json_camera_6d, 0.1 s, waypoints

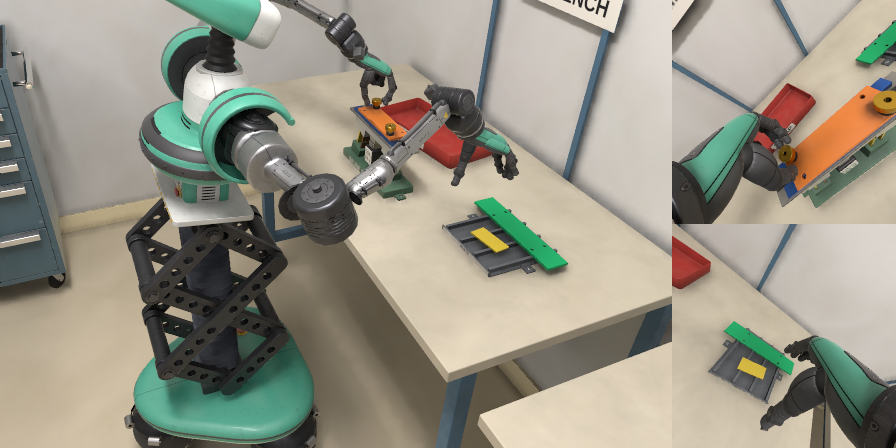R 304 -103 1324, -2 81 59, 92 -22 33, 96, tips 15 -12 123, 21 106 124, 4 106 125, -13 107 122, -28 104 102. L 109 -336 1689, -3 80 60, -96 13 -23, 34, tips 15 -22 124, 24 -71 126, 7 -71 125, -10 -40 61, -22 -39 55. Base. Camera 1750, 2 -81 -58
{"right": {"position": [0.304, -0.103, 1.324], "rotation": [-0.401, -0.543, 0.738, 0.916, -0.222, 0.334], "gripper": 0.096, "thumb": [0.015, -0.012, 0.123], "index": [0.021, 0.106, 0.124], "middle": [0.004, 0.106, 0.125], "ring": [-0.013, 0.107, 0.122], "little": [-0.028, 0.104, 0.102]}, "left": {"position": [0.109, -0.336, 1.689], "rotation": [0.265, 0.582, -0.769, -0.964, 0.131, -0.232], "gripper": 0.034, "thumb": [0.015, -0.022, 0.124], "index": [0.024, -0.071, 0.126], "middle": [0.007, -0.071, 0.125], "ring": [-0.010, -0.040, 0.061], "little": [-0.022, -0.039, 0.055]}, "base": [0.000, 0.000, 0.000]}

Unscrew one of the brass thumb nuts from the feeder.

{"right": {"position": [0.304, -0.104, 1.324], "rotation": [-0.401, -0.543, 0.738, 0.916, -0.222, 0.334], "gripper": 0.096, "thumb": [0.015, -0.012, 0.123], "index": [0.021, 0.106, 0.124], "middle": [0.004, 0.106, 0.125], "ring": [-0.013, 0.107, 0.122], "little": [-0.028, 0.104, 0.102]}, "left": {"position": [0.110, -0.336, 1.690], "rotation": [-0.362, 0.544, -0.757, -0.932, -0.238, 0.275], "gripper": 0.034, "thumb": [0.015, -0.022, 0.124], "index": [0.025, -0.071, 0.126], "middle": [0.007, -0.071, 0.125], "ring": [-0.010, -0.040, 0.065], "little": [-0.021, -0.039, 0.059]}, "base": [0.000, 0.000, 0.001]}
